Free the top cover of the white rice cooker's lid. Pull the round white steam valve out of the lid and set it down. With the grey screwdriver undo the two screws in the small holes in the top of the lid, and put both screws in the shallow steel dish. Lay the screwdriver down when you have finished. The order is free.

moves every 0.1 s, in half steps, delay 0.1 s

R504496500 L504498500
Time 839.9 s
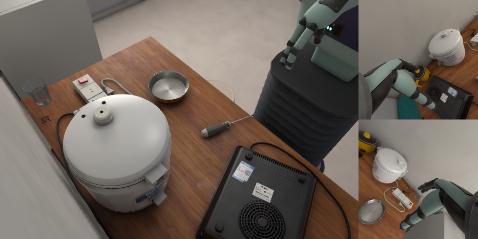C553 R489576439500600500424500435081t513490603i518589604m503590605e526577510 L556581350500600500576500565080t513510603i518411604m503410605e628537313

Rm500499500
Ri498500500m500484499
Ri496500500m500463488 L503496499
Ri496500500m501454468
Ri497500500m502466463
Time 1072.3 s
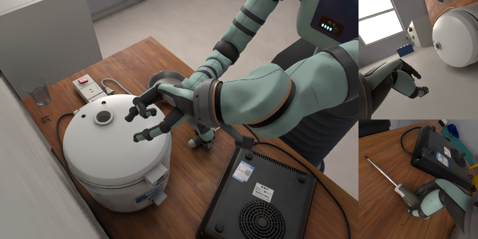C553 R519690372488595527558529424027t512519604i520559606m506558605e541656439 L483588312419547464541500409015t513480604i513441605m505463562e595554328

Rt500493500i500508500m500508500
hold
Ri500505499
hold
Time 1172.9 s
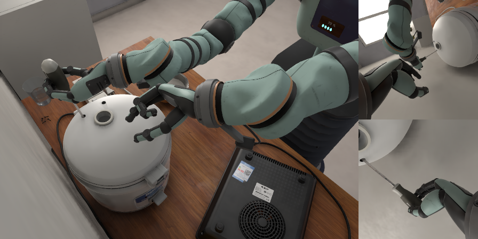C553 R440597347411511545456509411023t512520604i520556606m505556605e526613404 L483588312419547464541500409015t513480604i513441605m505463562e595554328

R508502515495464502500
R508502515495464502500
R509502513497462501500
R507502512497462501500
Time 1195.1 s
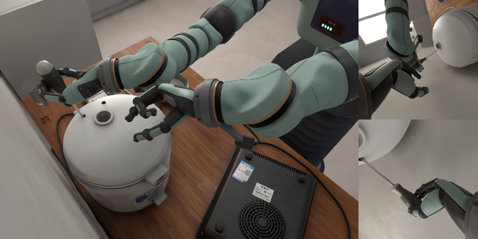C553 R438597346417511555446513417023t513520604i520555605m505556605e525603401 L483588312419547464541500409015t513480604i513441605m505463562e595554328

hold
hold
R505498507499500502500
R507498508496498503500
R510498511495486502500
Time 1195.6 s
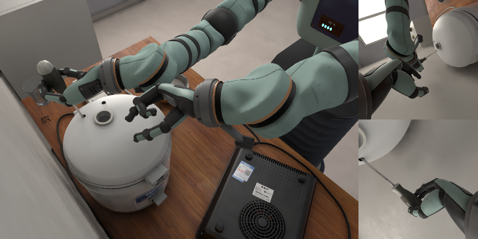C553 R439597346417511555446513417023t512520604i520555605m505556605e526604401 L483588312419547464541500409015t513480604i513441605m505463562e595554328

R511498514495472502500
R510500516495466502500
R510500516495464502500
R510500516496464503500
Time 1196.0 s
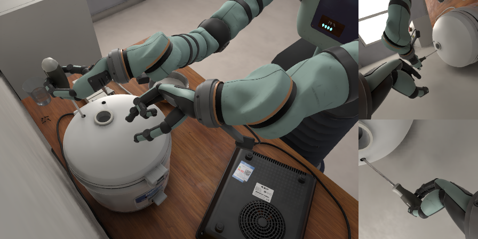C553 R440596348409512539461509408023t512520604i520556606m505556605e523617409 L483588312419547464541500409015t513480604i513441605m505463562e595554328

R508502515496464503500
R507502512495464502500
R508502515495464502500
R508502515496462503500
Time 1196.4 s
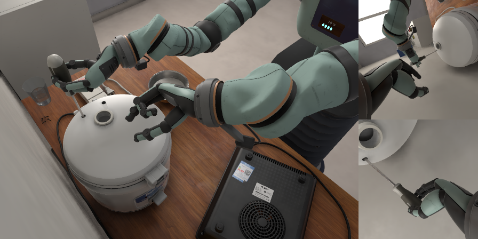C553 R442596350401511513487505401023t513520604i520556606m505556605e519625420 L483588312419547464541500409015t513480604i513441605m505463562e595554328

R506502514498462504500t504517496
R504502511499462502500
R501502507500462500500
R499502506500462500500
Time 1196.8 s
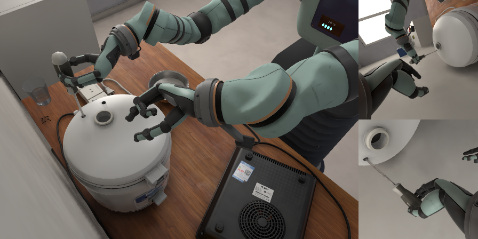C553 R443596351401508485515502401023t513520604i520556606m505556605e514627434 L483588312419547464541500409015t513480604i513441605m505463562e595554328

R499502506501460498500
R501502507501460498500
R498502508501462498500
R497502507501462498500
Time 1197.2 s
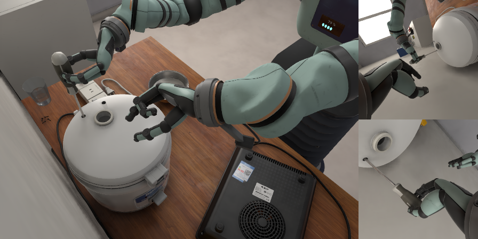C553 R444596352409508458542502409023t513520604i520556606m505556605e507619448 L483588312419547464541500409015t513480604i513441605m505463562e595554328

R497500507503462499500
R499500506502462501500
R501502503500462500500
R499502502500462500500
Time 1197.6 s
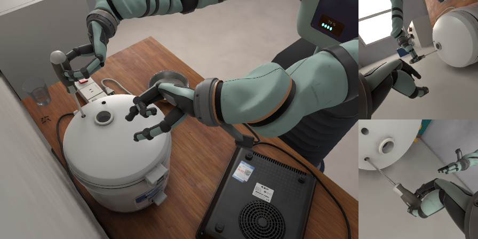C553 R443596352424509435565503424023t513520604i520556606m505555605e505613450 L483588312419547464541500409015t513480604i513441605m505463562e595554328

R501500503500464500500
R502500501500476500500
R502500501
hold
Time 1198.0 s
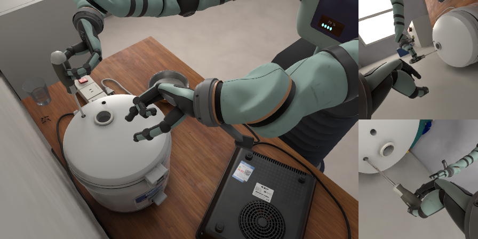C553 R443596352441508419581502441023t513520604i520556606m505555605e505610443 L483588312419547464541500409015t513480604i513441605m505463562e595554328

hold
R504500500
hold
R504498500
R504494500
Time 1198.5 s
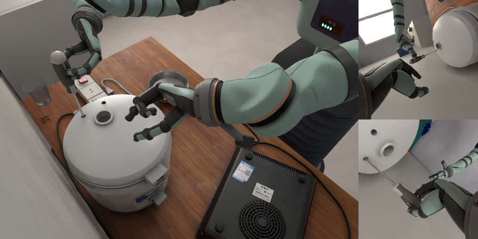C553 R443596353442508419581502442023t513520604i520556606m505555605e505610443 L483588312419547464541500409015t513480604i513441605m505463562e595554328

R503488499
R503488495503520499500
R504490491506544496500
R507492490506554496500
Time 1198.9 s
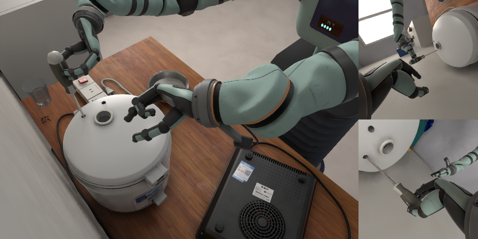C553 R442595352433511426574503433023t515520604i520556606m505555605e505610444 L482588312419547464541500409015t513480604i513441605m505463562e595554328

R509494491504554500500
R509496486504550500500
R507498481504554500500
R501496479504568500500t500518495
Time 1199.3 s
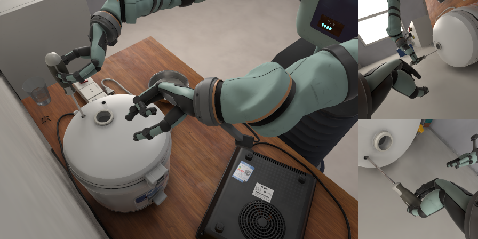C553 R441595350410514459542506409023t515520605i520556606m505555605e503607451 L483588312419547464541500409015t513480604i513441605m505463562e596554328

R496494480504582502500
R494494480505590503500
R497494479507592503500
R501496480507580503500
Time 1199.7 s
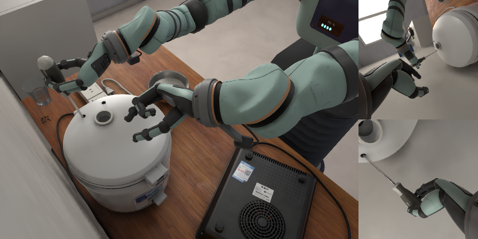C553 R438596348403515519482510402023t513520604i520555605m505555605e510613427 L483588312419547464541500409015t513480604i513441605m505463562e595554328

R502496483507564503500
R504494491505538503500
R507494499
R505500504
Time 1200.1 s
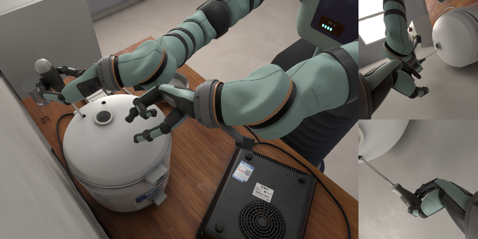C553 R438595345417511555446513417023t513520604i520555605m506556605e522600404 L483588312419547464541500409015t513480604i513441605m505463562e596554328

R502506505500500500500
R503504504
hold
hold
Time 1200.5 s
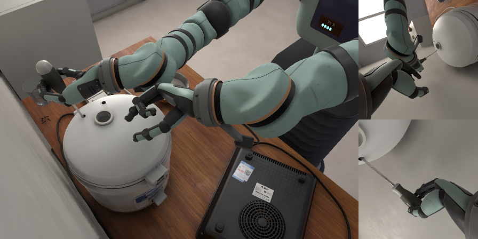C553 R438597346417511555446513417023t512520604i520555605m506556605e522600403 L483588312419547464541500409015t513480604i513441605m505463562e595554328

hold
Rt504517496
Re504498491
Re515506483
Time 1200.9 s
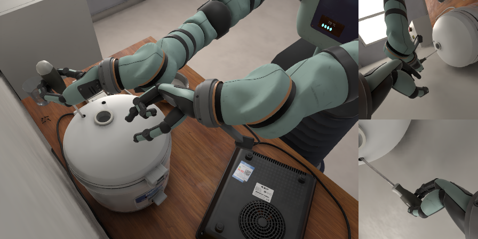C553 R438596346417511555446514417023t513520604i520555605m506556605e522600403 L483588312419547464541500409015t513480604i513441605m505463562e595554328

Re521510479
Re519506478
Re519504480
Re519500480
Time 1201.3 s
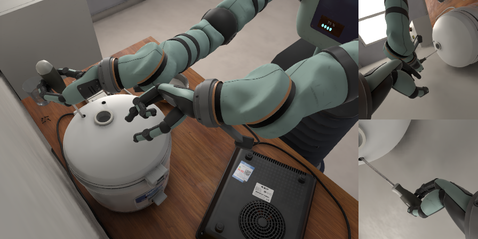C553 R438596346417511555446514417023t513519605i520555605m506556605e526603400 L483588312419547464541500409015t513480604i513441605m505463562e595554328

hold
hold
hold
R505498504
R507500508498500504500
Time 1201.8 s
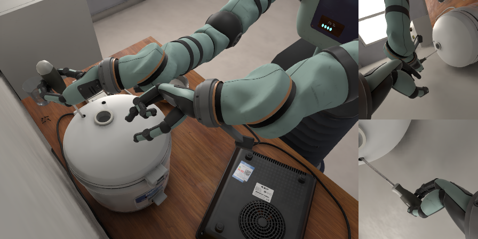C553 R438596346417511555446514417023t513519605i520555605m506556605e528604398 L483588312419547464541500409015t513480604i513441605m505463562e595554328

R509500509496494503500
R510498511495480502500
R511500514495468502500
R510500516495464502500
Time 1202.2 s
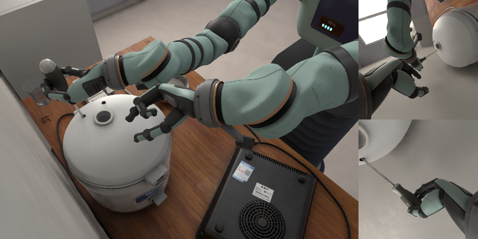C553 R440596347414511549452511413023t513520605i520555605m505555605e528612401 L483588312419547464541500409015t513480604i513441605m505463562e595554328

R509502518495464502500
R509502518495464502500
R508502515495464502500
R506502514496464503500
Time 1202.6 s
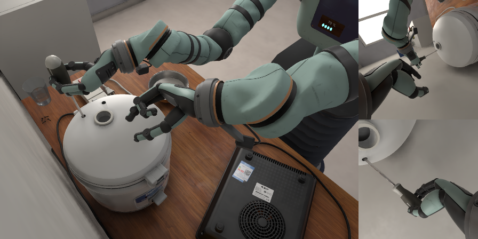C553 R442596349403511523477506403023t513520605i520555606m505555605e527625410 L483588312419547464541500409015t513480604i513441605m505463562e595554328

R506502514496462503500
R506502514496462503500
R505502513496462503500
R502502510497462501500
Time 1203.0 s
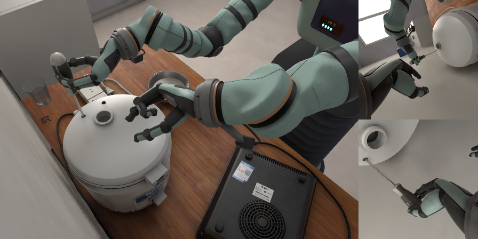C553 R443596351401509496505503400023t513519605i520556606m505555605e522631422 L483588312419547464541500409015t513480604i513441605m505463562e595554328

R501502507500462500500
R499502506503462499500
R498502508501462498500
R498502508500460500500
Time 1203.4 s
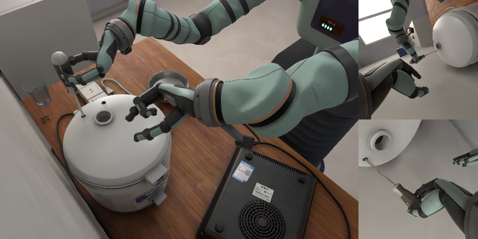C553 R443596351405508469532502405023t513519605i520556606m505555605e514628435 L483588312419547464541500409015t513480604i513441605m505463562e595554328

R499502506500460500500
R497500507501462498500
R497500505503462499500
R498502504502462501500
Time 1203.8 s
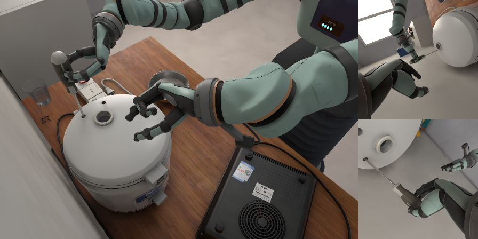C553 R443596352418509444557502418023t513519605i520556606m505555605e509622444 L483588312419547464541500409015t513480604i513441605m505463562e595554328

R498502504500462500500
R498500504500462500500
R500498504502470501500
R501500503502484501500
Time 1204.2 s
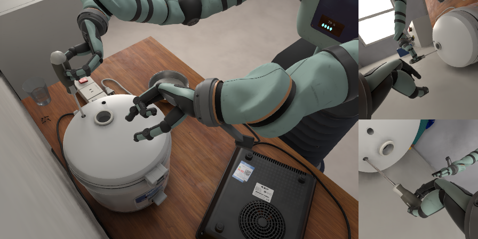C553 R443596352437508423577502437023t513519605i520556606m505555605e507615440 L483588312419547464541500409015t513480604i513441605m505463562e595554328

hold
hold
R504494500
R503488499501504498500
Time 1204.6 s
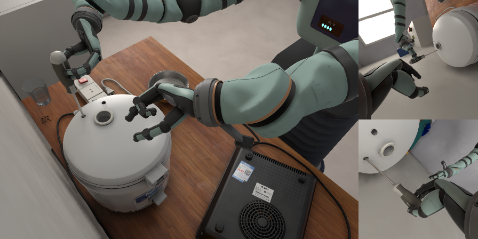C553 R443596352442508419581502442023t513519605i520556606m505555605e506612438 L483588312419547464541500409015t513480604i513441605m505463562e595554328

R503488495504524497500
R504492491505546498500
R507494490505560498500
R507496486505566498500
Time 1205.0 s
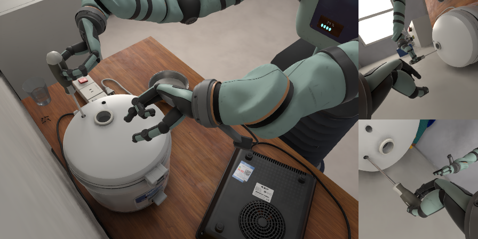C553 R441595352428512431569503428023t515519605i520556606m505555605e507616442 L482588312419547464541500409015t513480604i513441605m505463562e595554328

R508496479507570499500t501518495
R502496477506576501500
R495496478504582502500
R493496477505590503500
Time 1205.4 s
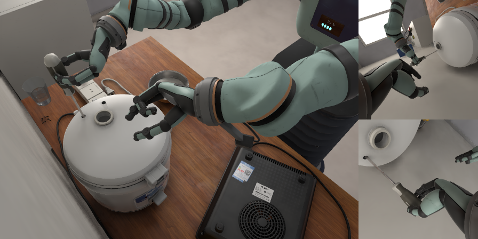C553 R441595349404515478523507403023t514519605i520555606m505555605e510619436 L483588312419547464541500409015t513480604i513441605m505463562e595554328

R495496478507592503500
R501496480507580503500
R502494486507564503500
R503494493505538503500
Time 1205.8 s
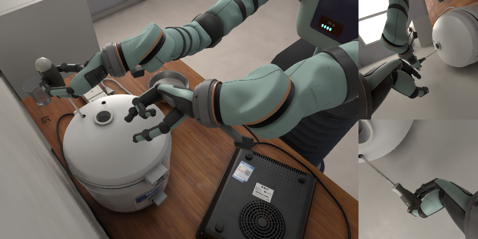C553 R438596347409513540461511409023t513520605i520555605m506555605e521612409 L483588312419547464541500409015t513480604i513441605m505463562e595554328

R505496498504514500500
R503502504
R502506505
R503504504
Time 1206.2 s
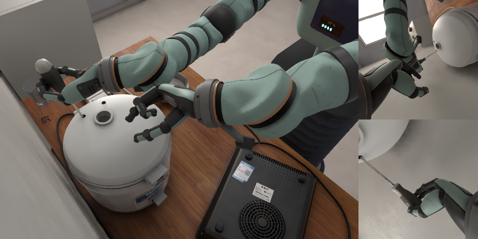C553 R438596346418511556446514417023t513520605i520555605m506555605e525602401 L483588312419547464541500409015t513480604i513441605m505463562e596554328

hold
R505498503
hold
hold
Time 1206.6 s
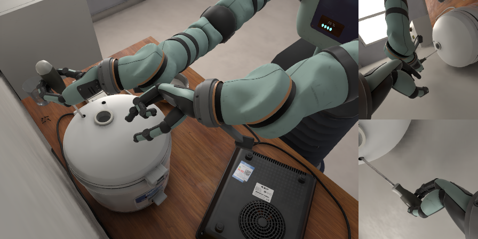C553 R438596346418511556446514417023t513520605i520555605m505556605e525602401 L483588312419547464541500409015t513480604i513441605m505463562e595554328

R506498505497500501500
R509498509496498503500
R510500511495484502500
R511500514495470502500
